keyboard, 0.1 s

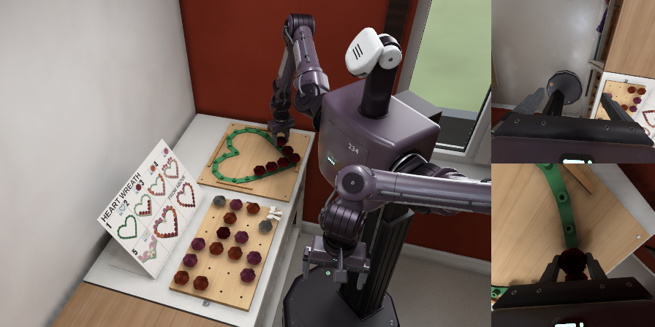R 110 1170 1419, 0 100 0, 89 0 45, 49. L 165 828 509, 0 100 0, -97 0 25, 110. Base. Camera 1213, -3 67 74, 100 4 0

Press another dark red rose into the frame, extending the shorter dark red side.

R> f5 s1 x14
